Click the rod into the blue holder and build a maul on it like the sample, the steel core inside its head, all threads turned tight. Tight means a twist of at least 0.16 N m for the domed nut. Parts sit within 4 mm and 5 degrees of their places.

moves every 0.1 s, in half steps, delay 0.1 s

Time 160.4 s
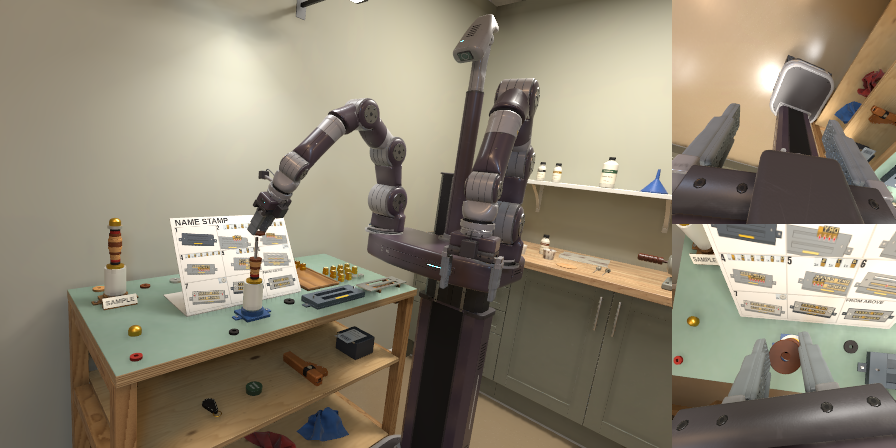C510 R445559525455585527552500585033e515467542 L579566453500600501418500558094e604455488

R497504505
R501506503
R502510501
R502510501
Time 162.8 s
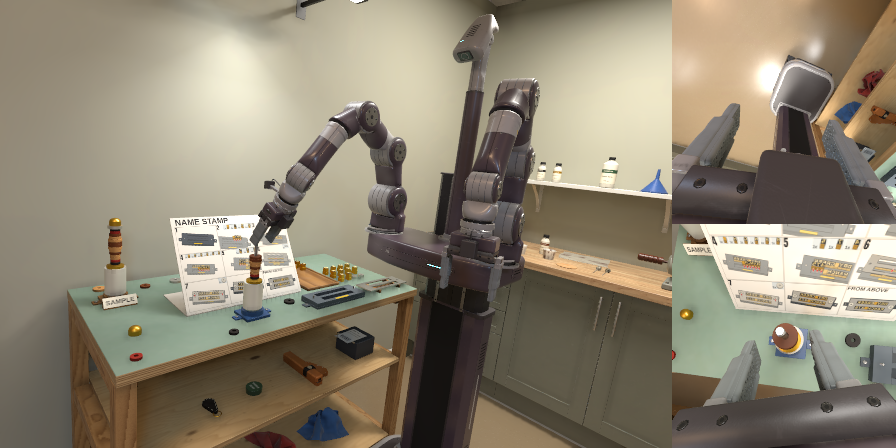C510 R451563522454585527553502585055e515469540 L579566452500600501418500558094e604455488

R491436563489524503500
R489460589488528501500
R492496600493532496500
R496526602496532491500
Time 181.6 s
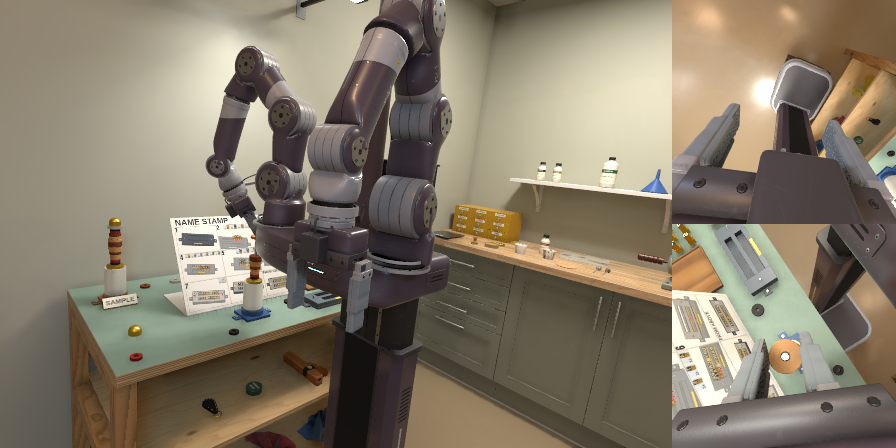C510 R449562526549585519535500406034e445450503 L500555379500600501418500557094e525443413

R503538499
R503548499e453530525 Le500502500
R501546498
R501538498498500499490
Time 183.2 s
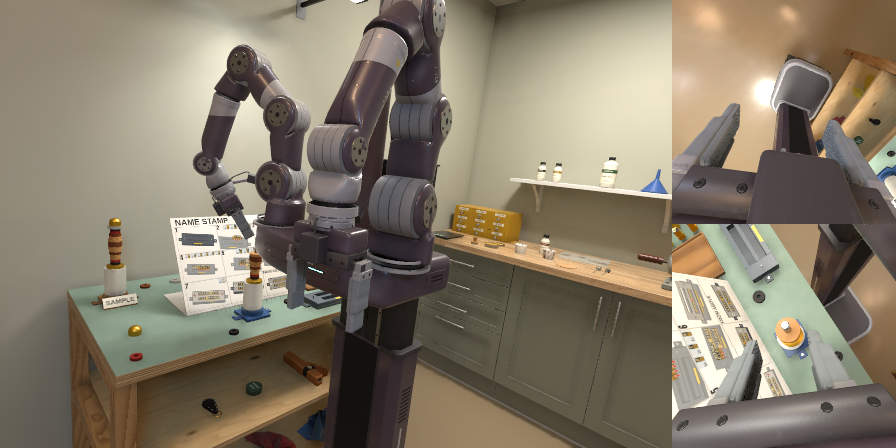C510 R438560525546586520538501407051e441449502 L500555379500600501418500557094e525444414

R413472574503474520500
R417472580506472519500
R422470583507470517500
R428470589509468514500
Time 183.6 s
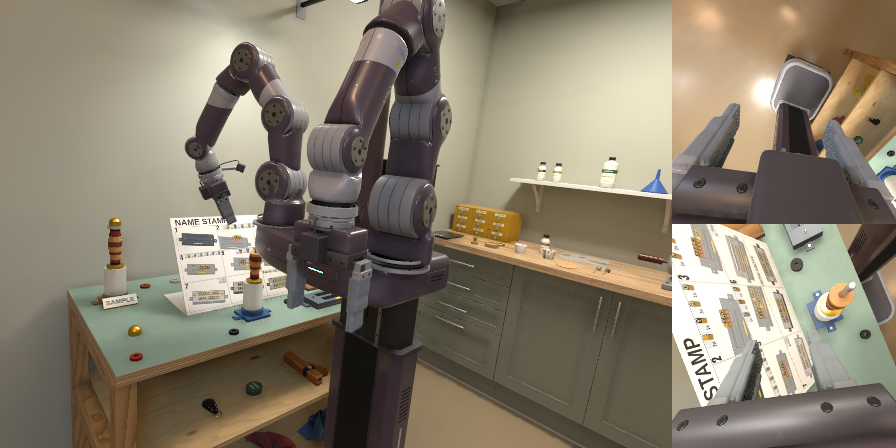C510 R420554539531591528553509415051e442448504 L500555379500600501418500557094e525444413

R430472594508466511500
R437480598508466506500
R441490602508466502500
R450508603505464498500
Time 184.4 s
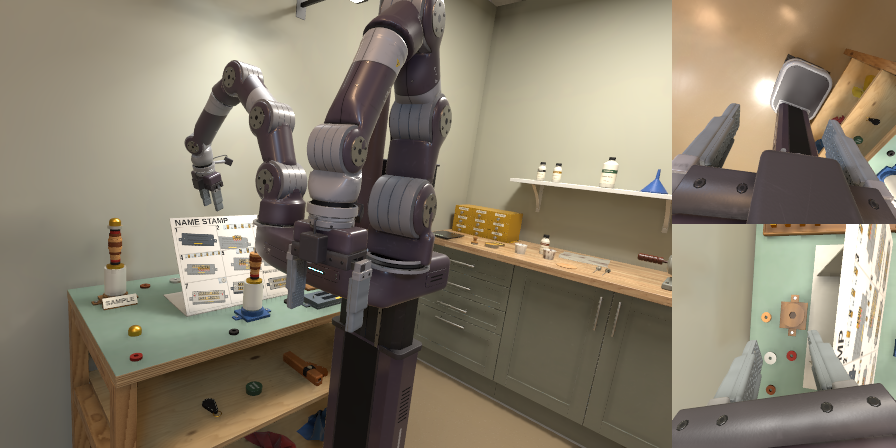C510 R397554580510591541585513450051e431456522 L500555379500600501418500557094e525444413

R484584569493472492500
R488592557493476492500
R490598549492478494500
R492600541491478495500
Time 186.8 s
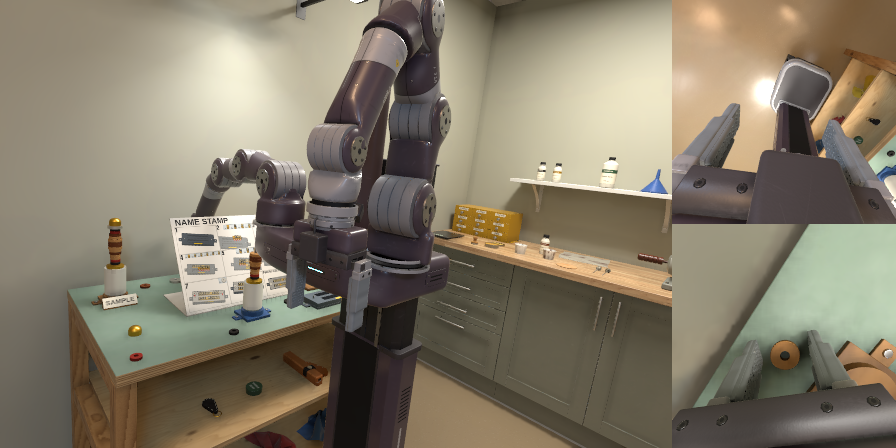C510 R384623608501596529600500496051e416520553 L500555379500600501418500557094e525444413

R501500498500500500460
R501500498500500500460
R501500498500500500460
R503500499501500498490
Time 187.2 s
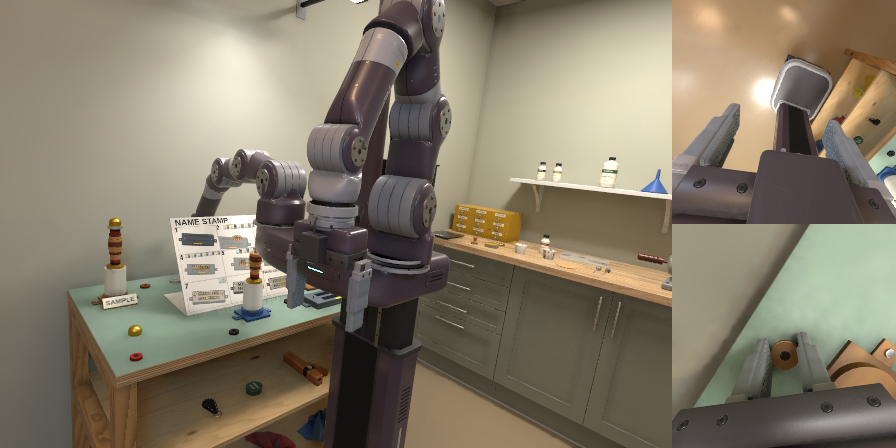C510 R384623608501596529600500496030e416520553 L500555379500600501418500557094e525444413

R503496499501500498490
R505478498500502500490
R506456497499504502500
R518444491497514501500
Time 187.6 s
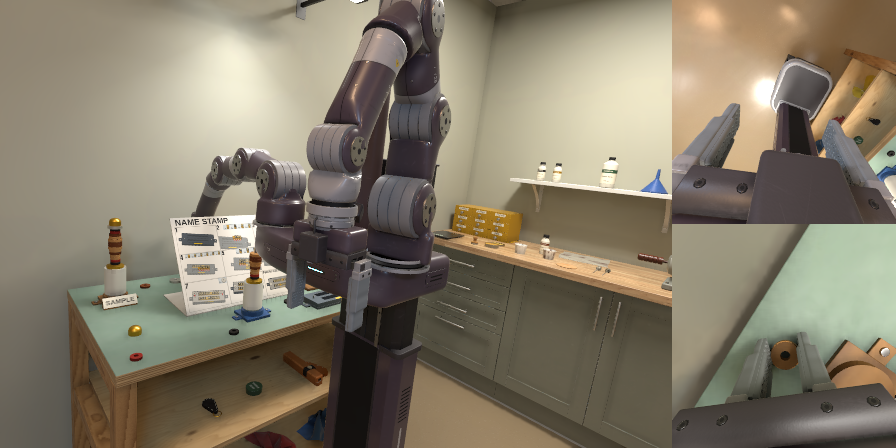C510 R385621608501596529600500496030e416518553 L500555379500600501418500557094e525444413

R531444485495524502500
R534442482495532504500
R532438483494536506500
R529432484496538507500
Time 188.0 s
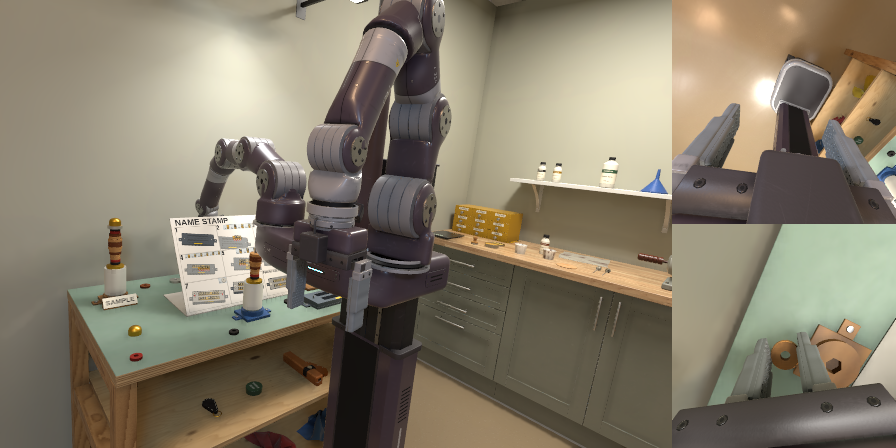C510 R390609605503596526597503478030e418505552 L500555379500600501418500557094e525444413

R526428484498536508500
R521424486500536509500
R519424485501536512500
R517424484501536512500
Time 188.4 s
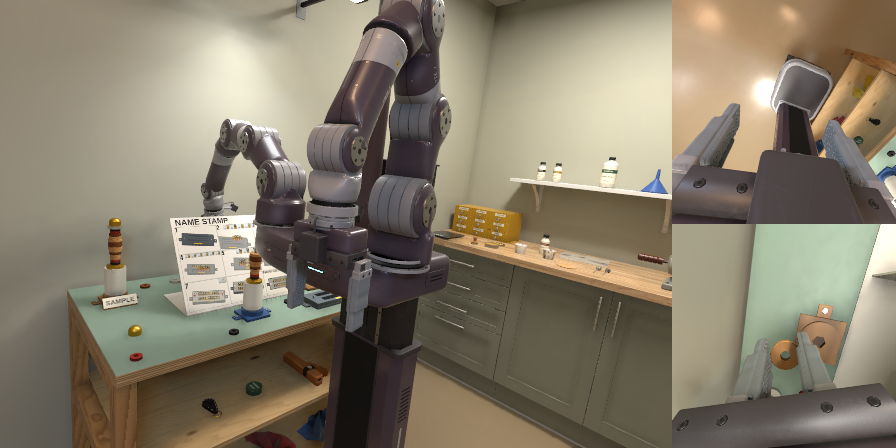C510 R394594603503597525588510453030e422490550 L500555379500600501418500557094e525444413

R515424485502536510500
R513426484502536510500
R511428483502536513500
R512430481502536513500
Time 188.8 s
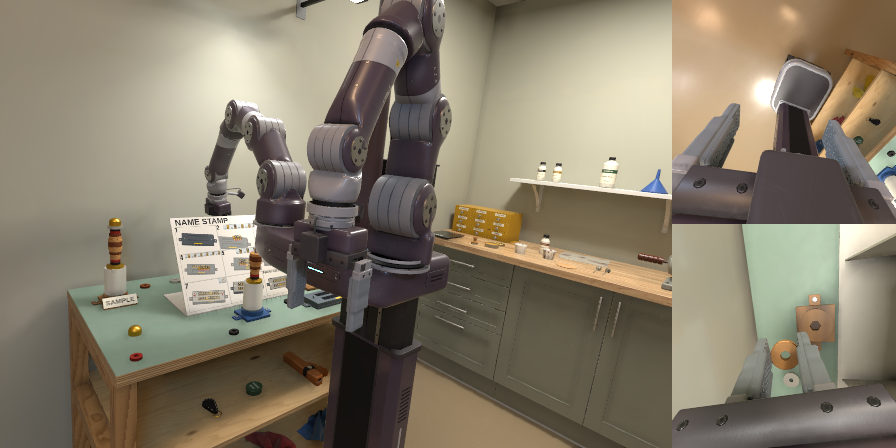C510 R397579600501596527572518433030e427477545 L500555379500600501418500557094e525444413

R515432481502536513500
R517436477501536514500
R518440475501536514500
R518444474501536512500
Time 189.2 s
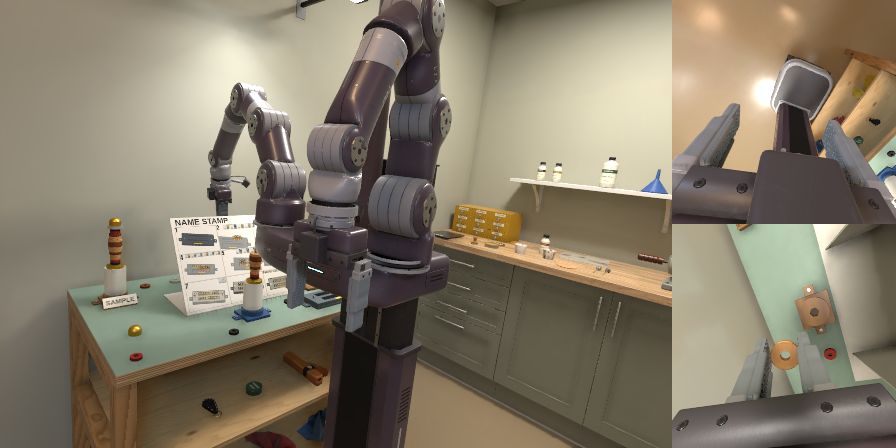C510 R400565596498596529550526417030e433465538 L500555379500600501418500557094e525444413

R519448472499536511500
R521454468496536512500
R525460466496536512500
R528466465496536512500
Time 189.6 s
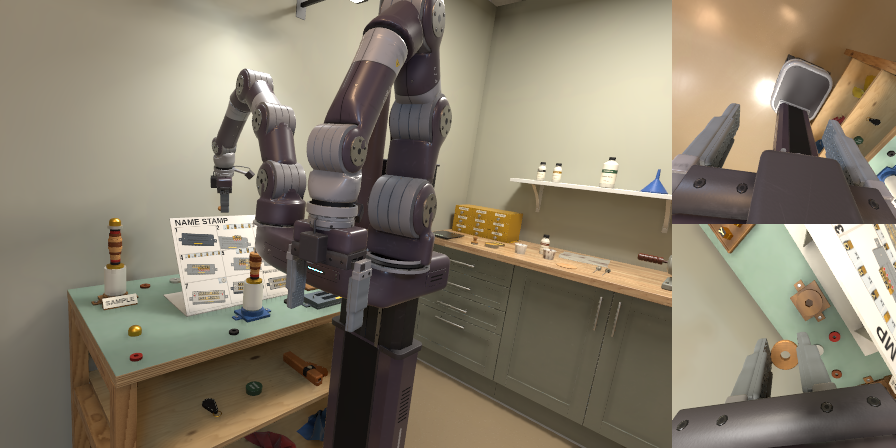C510 R404555590497596529525529408030e438457530 L500555379500600501418500557094e525444414

R529472463495536509500
R530478460494536508500
R531482458492536507500
R535488455490536506500
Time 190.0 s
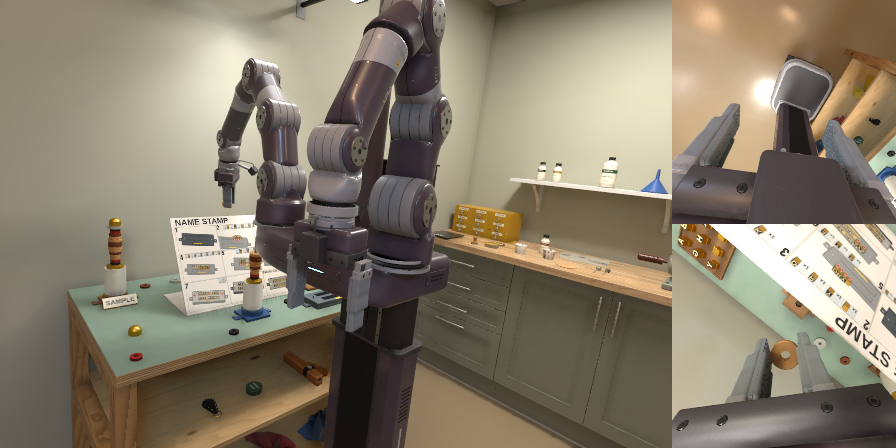C510 R410550582497596527498527404030e443451524 L500555379500600501418500557094e525444414

R538494454488538505500
R539500453487536502500
R540504449487536502500
R541506447487536500500
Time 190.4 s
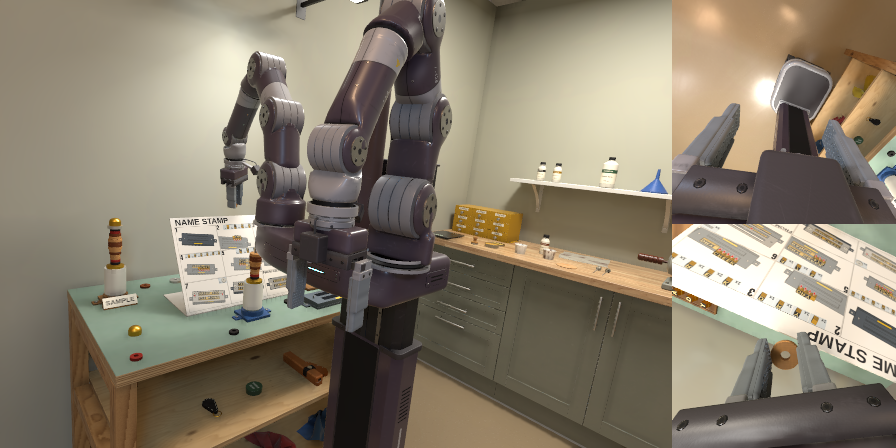C510 R417549573500598520472519406030e448448518 L500555379500600501418500557094e525444414

R542508445485536499500
R542512443485536499500
R542514441484534496500
R543514439482534495500
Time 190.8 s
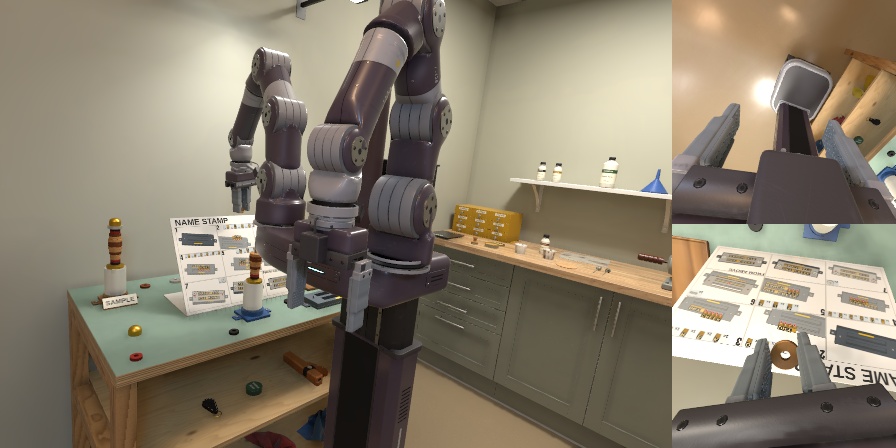C510 R426552561504599510448510415030e452446514 L500555379500600501418500557094e525444414

R543516437483534493500
R543518437483532493500
R542516434481532492500
R541514431481532492500
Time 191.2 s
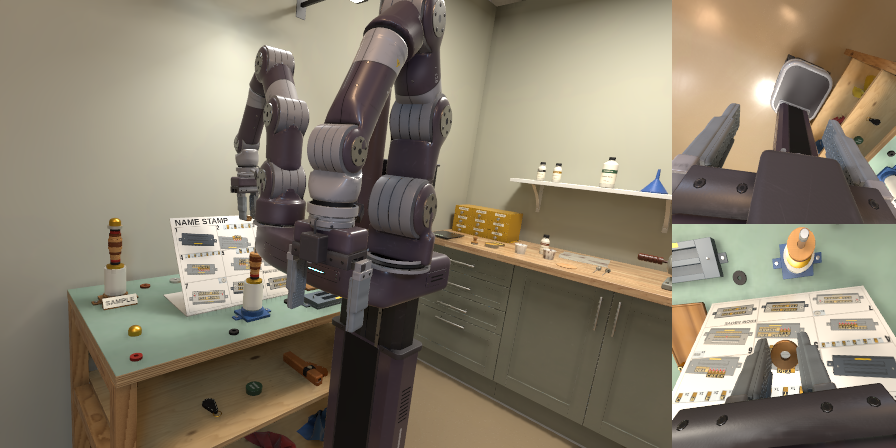C510 R435555548508600496430503429030e454446512 L500555379500600501418500557094e525444414

R541514431481530490500
R536512435482528491500
R533510443484524492500
R523506456488518493500
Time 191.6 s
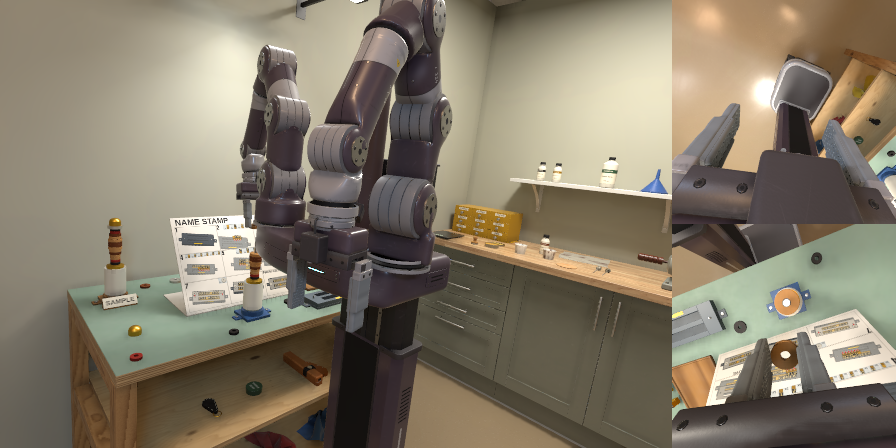C510 R443558535512597481416500446030e456445511 L500555379500600501418500557094e525444414

R517502468490514493500
R509500482
R504500493
hold
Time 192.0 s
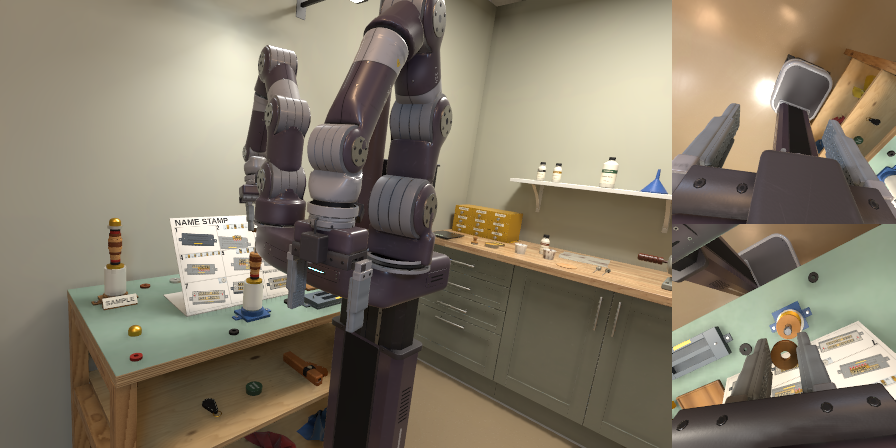C510 R446559529514596475412501453030e456446511 L500555379500600501418500557094e525444414

hold
hold
hold
R498500499
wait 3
R506500485
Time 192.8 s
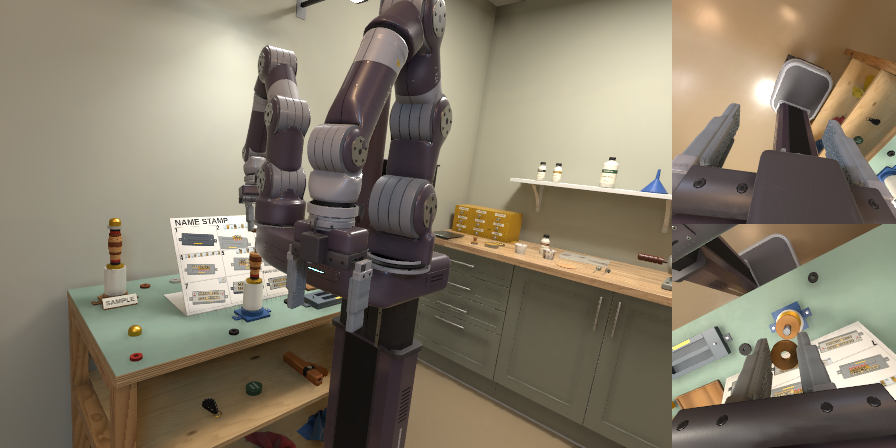C510 R446559529514596475412501452030e456446511 L500555379500600501418500557094e525444414

R510502473
R508502472
R505502478
R505504487
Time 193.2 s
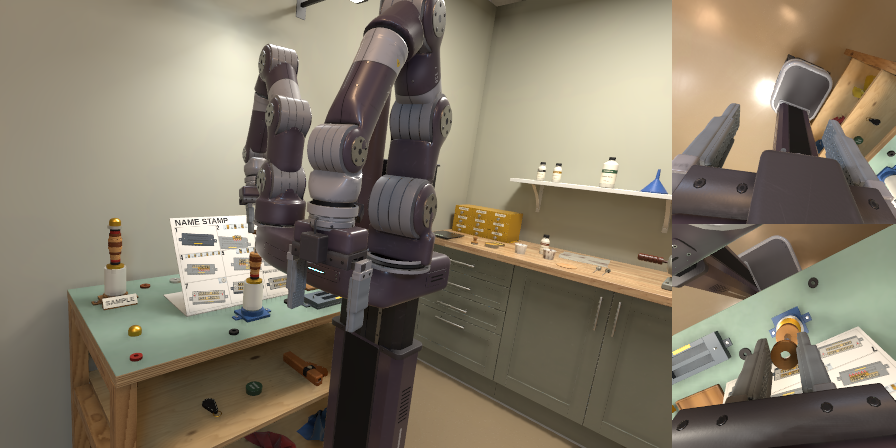C510 R447560525514596475412501452030e457445509 L500555379500600501418500557094e525444414

R503504495
R501506498
R500510500
R500510500
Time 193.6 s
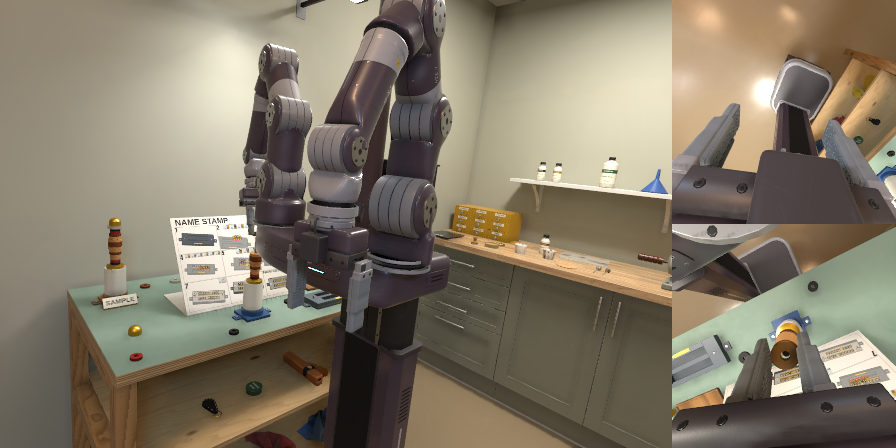C510 R448561523514596475412500453030e457445508 L500555379500600501418500557094e525444414

R500510500
hold
hold
R501498498
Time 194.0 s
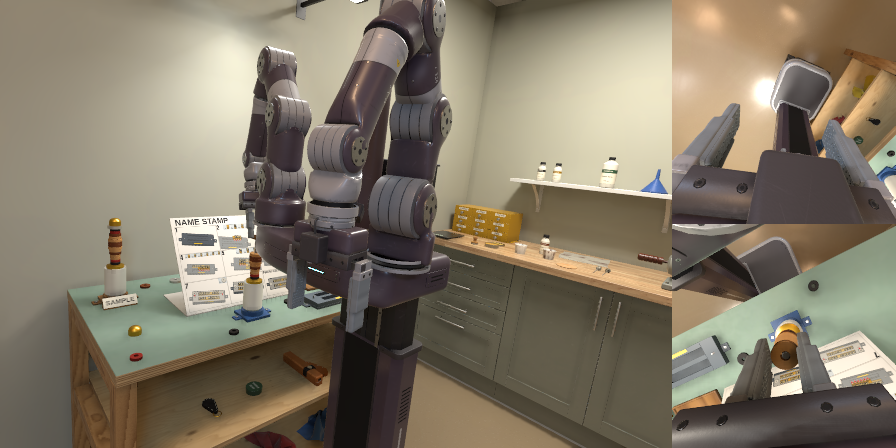C510 R448563523514596475412500453030e456446510 L500555379500600501418500557094e525444414

hold
R501502498
R501516498
R501530498
R501538498
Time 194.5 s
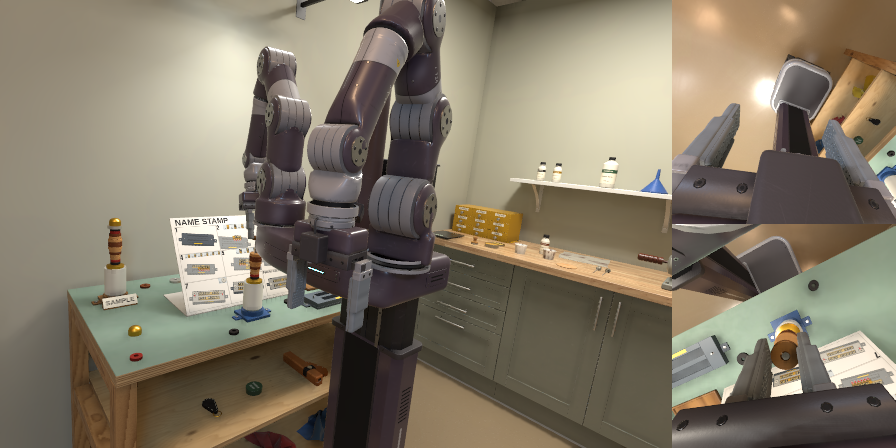C510 R448564523514596475412500452030e455447511 L500555379500600501418500557094e525444414

R500538500
R500530500
R501522498500500500516
R501510498
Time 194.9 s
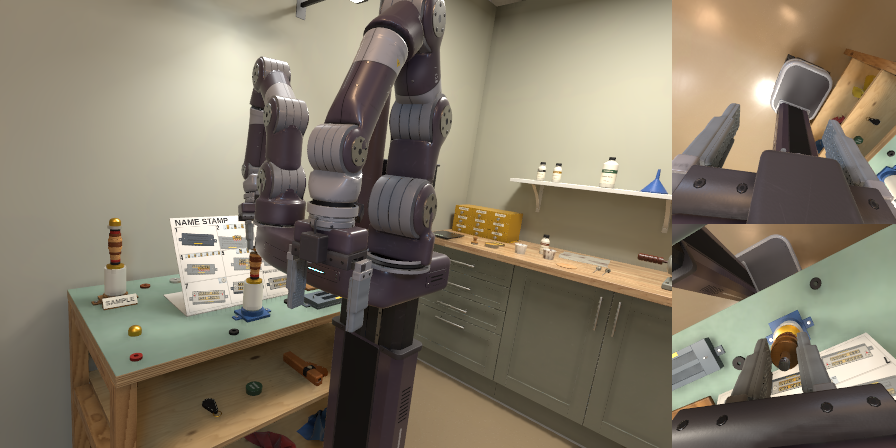C510 R448572523514596474412500452029e451451519 L500555379500600501418500557094e525444414

hold
hold
R500496500
R497476505
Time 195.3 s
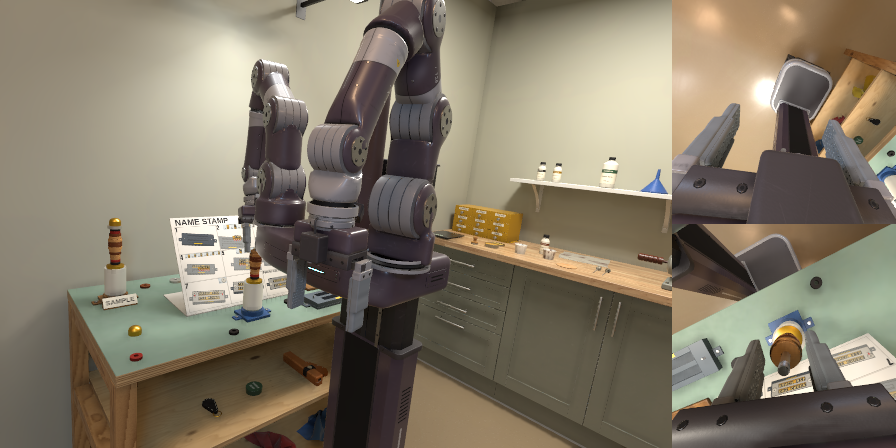C510 R448574523514596474412500453045e450452520 L500555379500600501418500557094e525444414

R493452512500500500504
R487432520502502501500
R478426529504504502500
R455440546510512507500
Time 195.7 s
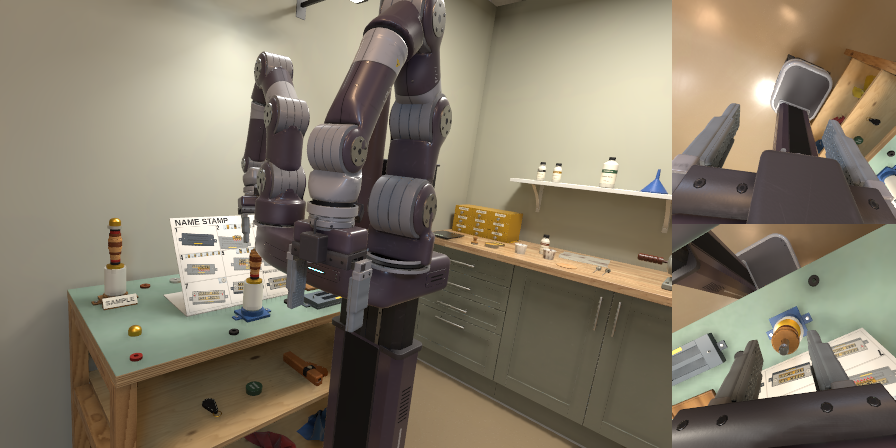C510 R446565526514596475412500453049e454448513 L500555379500600501418500557094e525444414

R432460564518520514500
R418470574521524516500
R410472577520526517500
R406472570519528519500
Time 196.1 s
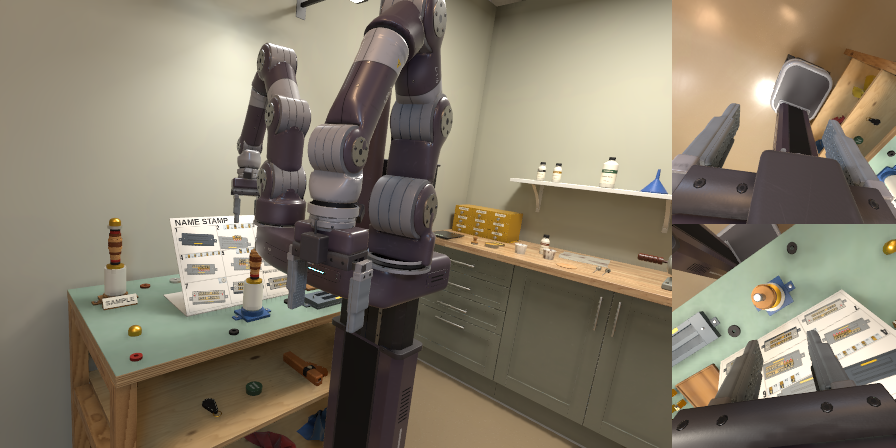C510 R434555538504599485407498464049e456445510 L500555379500600501418500557094e525444413

R402472566517530520500
R398474560514530521500
R396476556511530522500
R392484550507530522500
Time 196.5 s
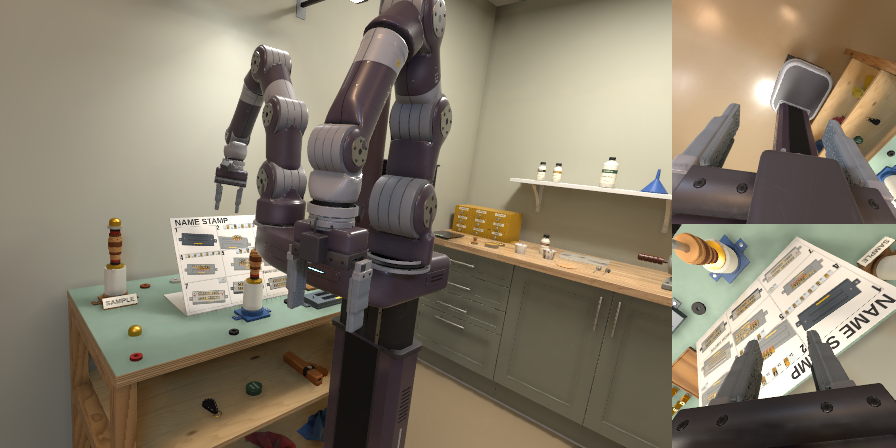C510 R413549552489599497402489483049e451446513 L500555379500600501418500557094e525444413

R391492544502532522500
R390506537497532519500
R389520530493532517500
R392534520491534513500
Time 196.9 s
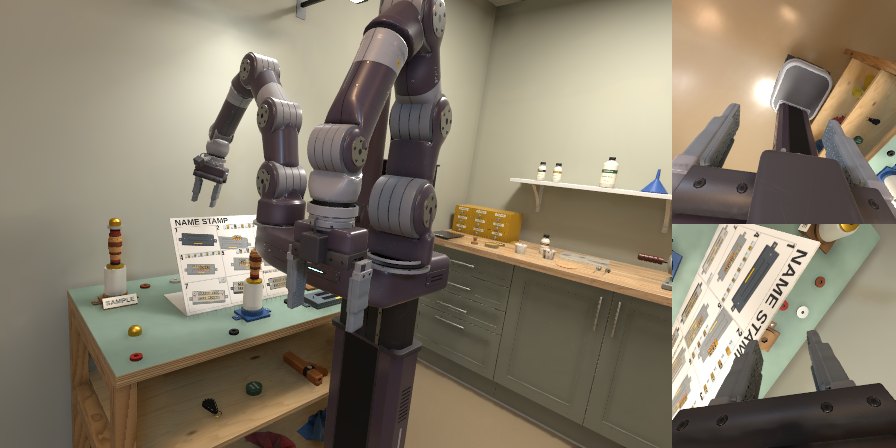C510 R391548562477597502403477505049e442450519 L500555379500600501418500557094e525444413

R397548511488534510500
R406562502486532509500
R416574496486532506500
R428584491485530503500
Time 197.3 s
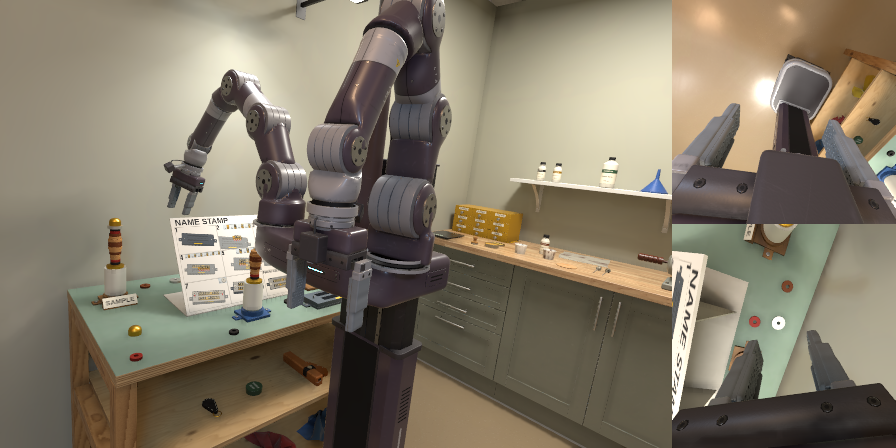C510 R369558565471596500409473530049e428461527 L500555379500600501418500557094e525444414

R434590488482530500500
R445596484483532498500
R455600483483532498500
R464602483483534498500
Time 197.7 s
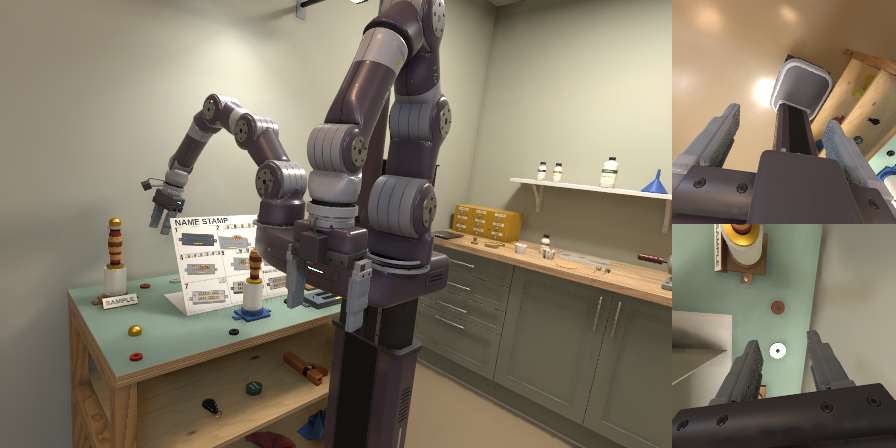C510 R355577563473596494418479553049e414478533 L500555379500600501418500557094e525444413

R470604484482534495500
R477598488485534494500
R482592491485536494500
R487576495488534498500
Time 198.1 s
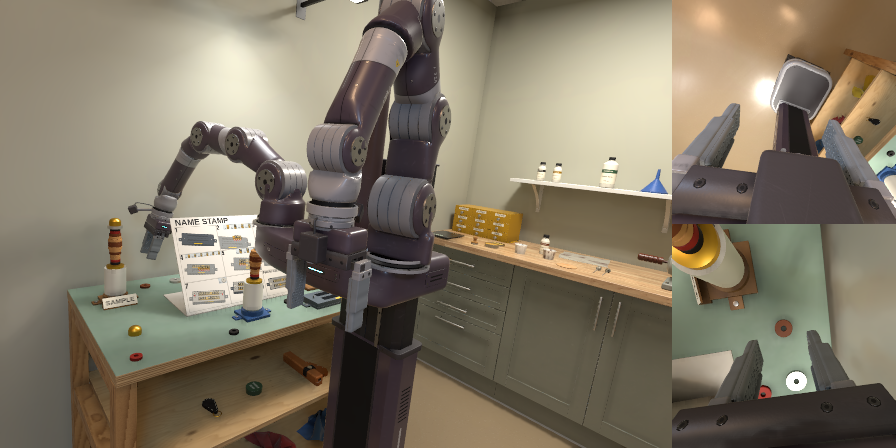C510 R349599560475596489432491573049e406497536 L500555379500600501418500557094e525444413

R493562501489530499500
R495544504493524501500
R497526505496518500500
R498512504
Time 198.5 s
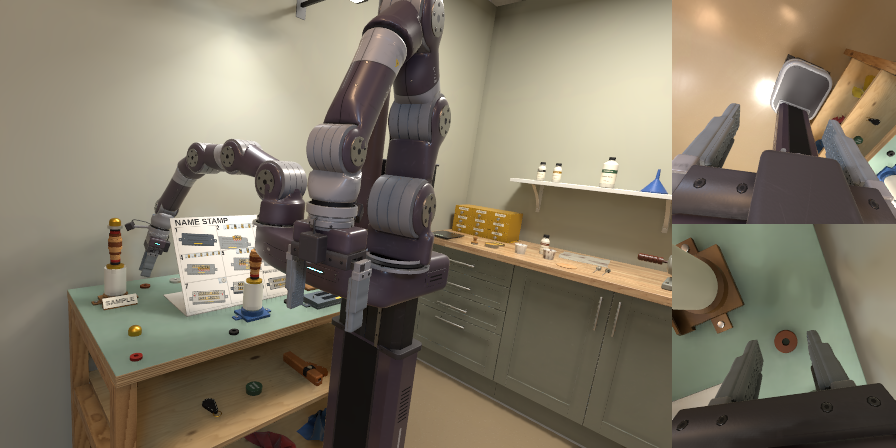C510 R346613560475596486449499586049e403510538 L500555379500600501418500557094e525444413

hold
hold
hold
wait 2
R503496499
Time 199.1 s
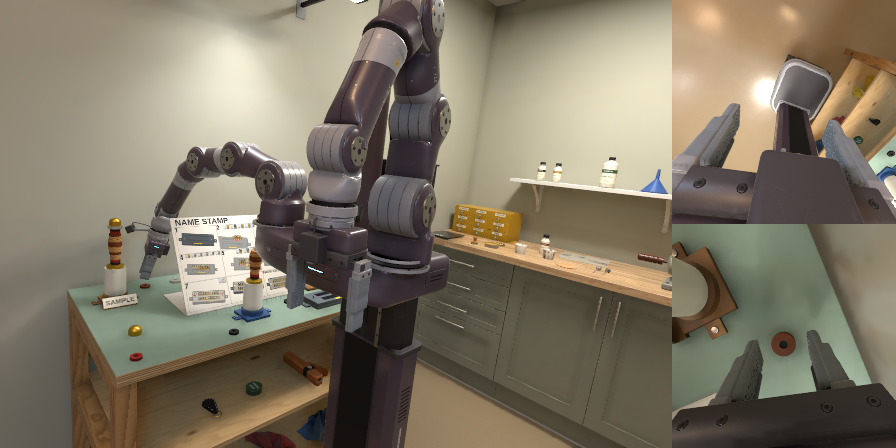C510 R346615560474596486453500588049e403513538 L500555379500600501418500557094e525444413

hold
hold
hold
R499516493
R497534489
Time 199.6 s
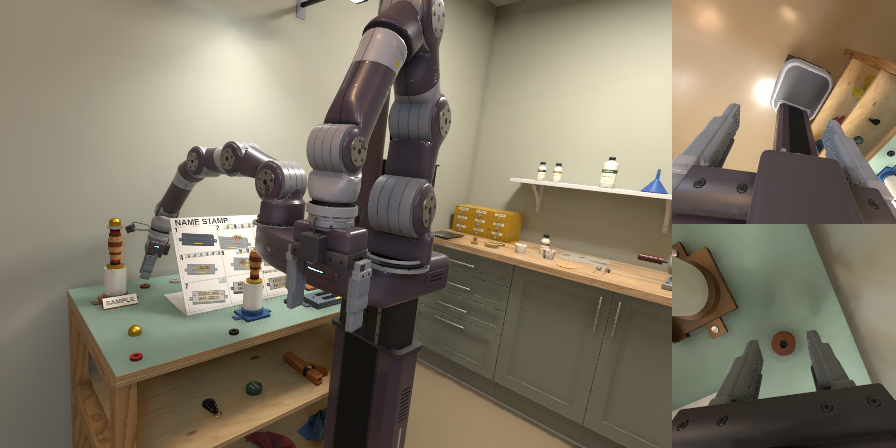C510 R346614560474596486453500588049e403512538 L500555379500600501418500557094e525444413

R497542492
R499534497
R503520499
hold
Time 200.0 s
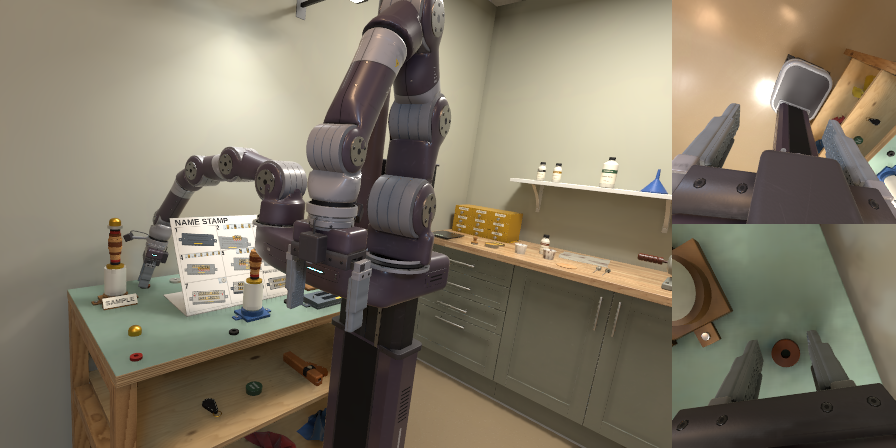C510 R345622559474596486453500588049e403520538 L500555379500600501418500557094e525444413

hold
R503498499500500500460
R501498498500500500460
R501498498500500500465
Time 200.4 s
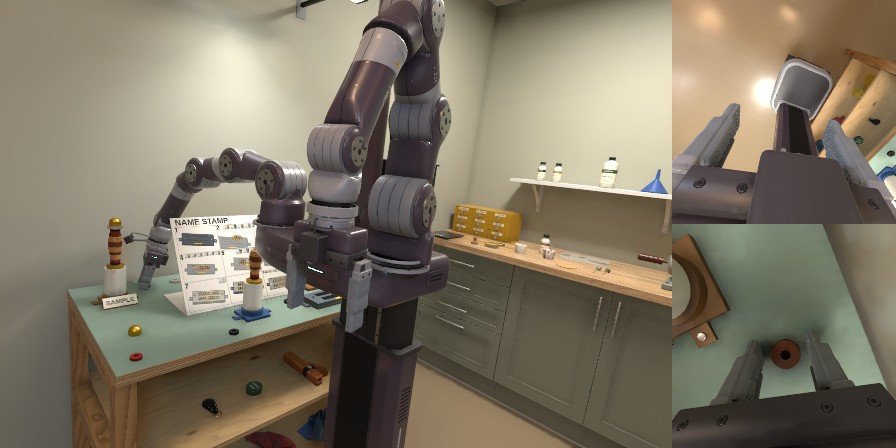C510 R346623559474596486453500588034e403521538 L500555379500600501418500557094e525444413

hold
R503494499
R504478500
R505456503502498501500
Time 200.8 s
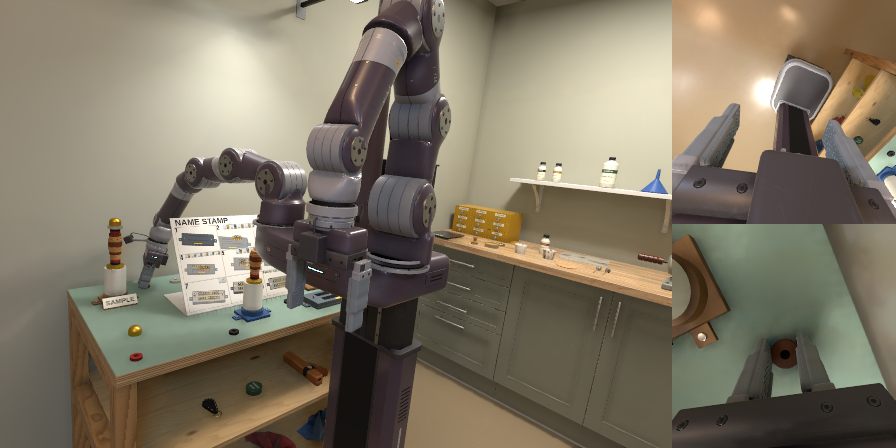C510 R346623559474596486453500588028e403520538 L500555379500600501418500557094e525444413

R515438510504492500500
R524426519507486499500
R532416526512480499500
R539406529514476499500
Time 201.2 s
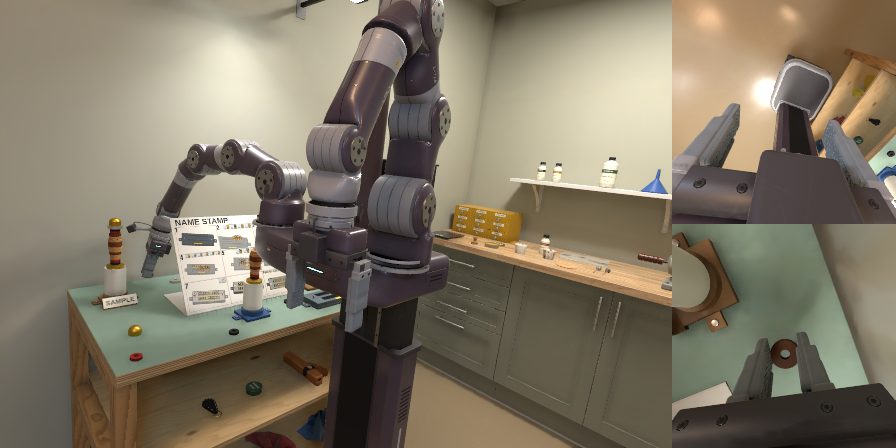C510 R348612561474596488448497586028e404509538 L500555379500600501418500557094e525444413

R541404529514476499500
R541402526516474499500
R544402523515474501500
R546402520515474501500
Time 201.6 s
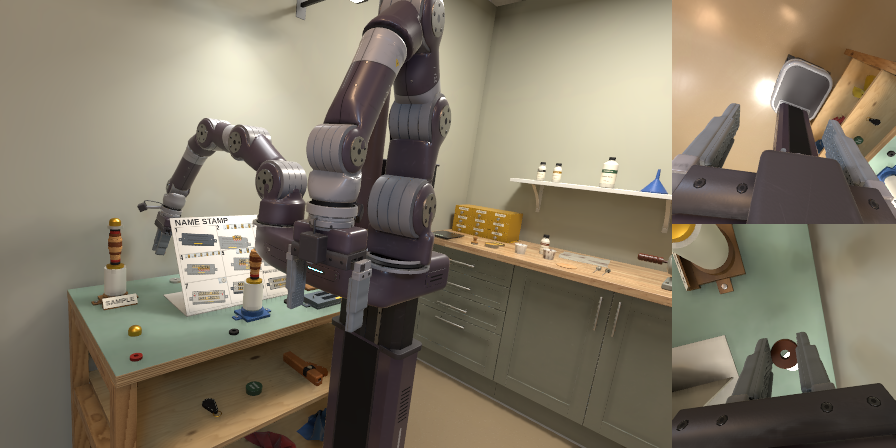C510 R356592567475597495434487574028e411489538 L500555379500600501418500557094e525444413

R549402519516474499500
R552404516516474499500
R557408512516474499500
R564410507516474499500
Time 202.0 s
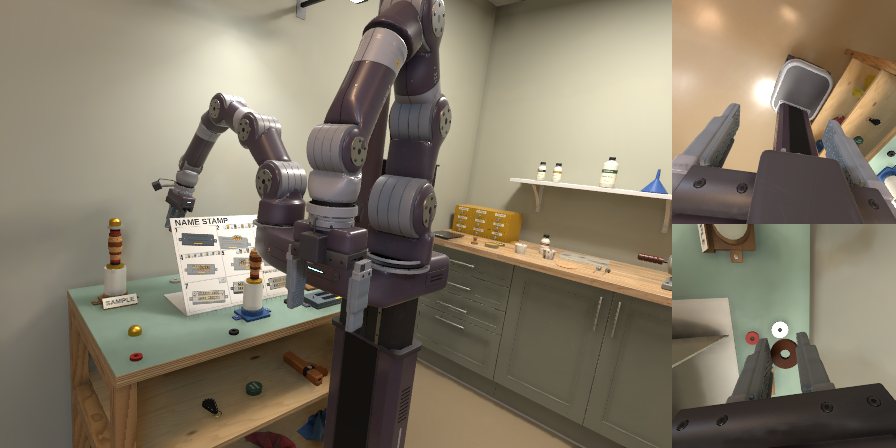C510 R366572571474597501422478559028e421472534 L500555379500600501418500557094e525444413

R572416502514472499500
R578422498514470496500
R584434490513470493500
R592446481511468492500
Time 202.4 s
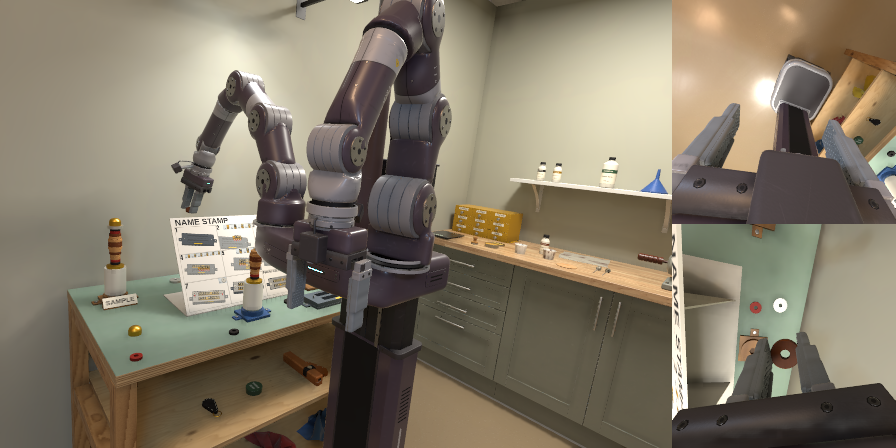C510 R380555572473596507412472539028e434458528 L500555379500600501418500557094e525444413

R598462473508468489500
R602476466503470486500
R602492457499472484500
R600506451495472484500
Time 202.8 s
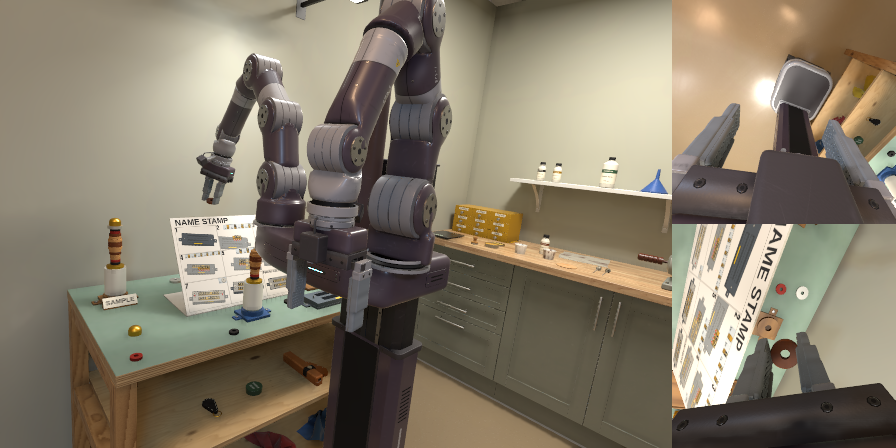C510 R400546567477597508404476517028e447449519 L500555379500600501418500557094e525444414

R597516445491474482500
R593524439487476482500
R589528434483478482500
R587528430482478483500
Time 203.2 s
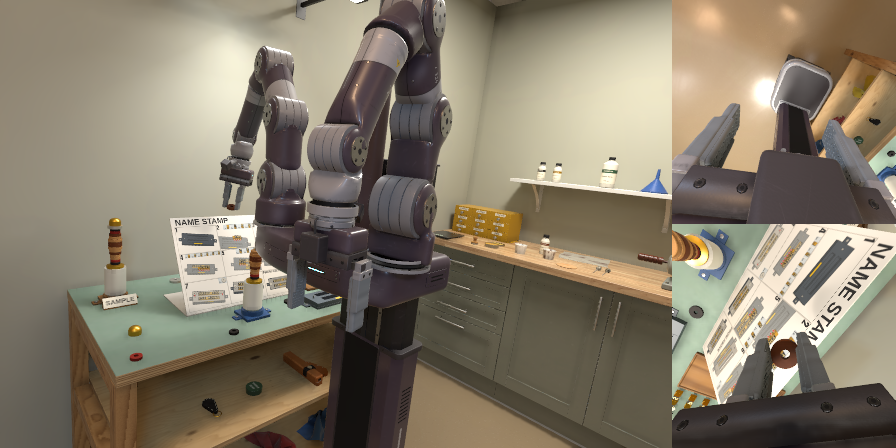C510 R420549556487599499401487499028e454446513 L500555379500600501418500557094e525444414

R583528424479480484500
R577526423478482486500
R569524425477482488500
R559518432479486489500
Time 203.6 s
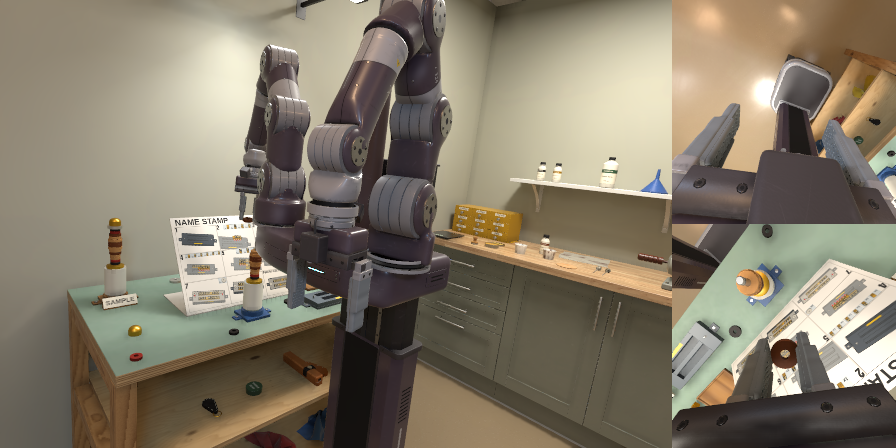C510 R437556541498599484401496486028e458445511 L500555379500600501418500557094e525444414

R545514445482490491500
R530508460488492493500
R517504477
R507500490496498498500
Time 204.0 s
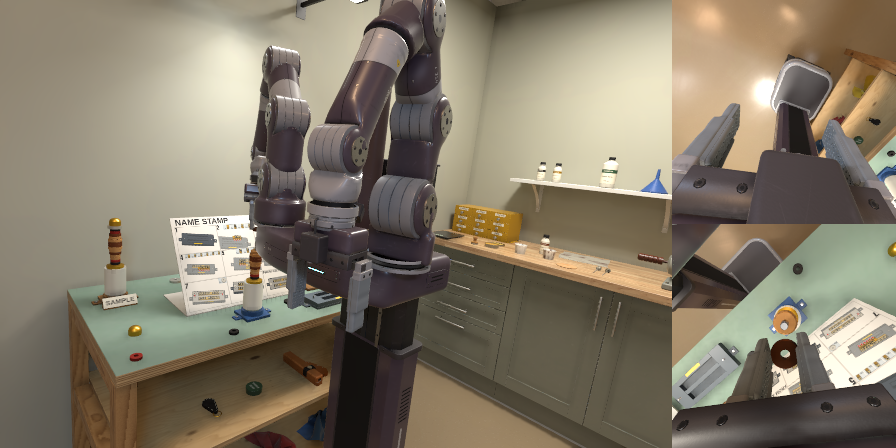C510 R447559530506596473402500478028e459446511 L500555379500600501418500557094e525444414

hold
hold
hold
hold
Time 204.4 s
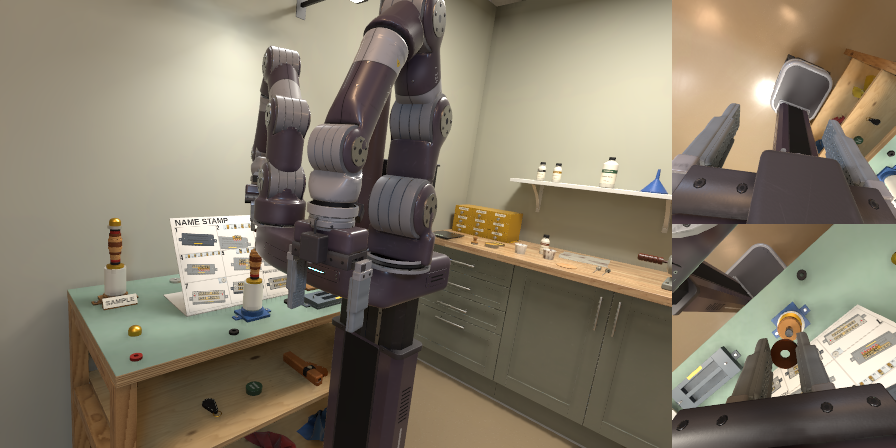C510 R448559529507595471403500477028e459446511 L500555379500600501418500557094e525444414

R498500499
hold
hold
R501500498
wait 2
R499500488
R499502477
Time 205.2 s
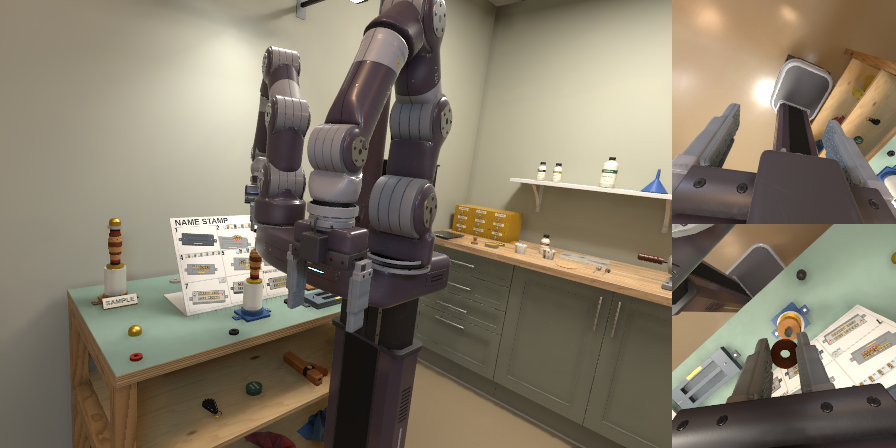C510 R448559529507595471403500477028e459446511 L500555379500600501418500557094e525444414

R498502474
R498502478
R499504488
R501506494
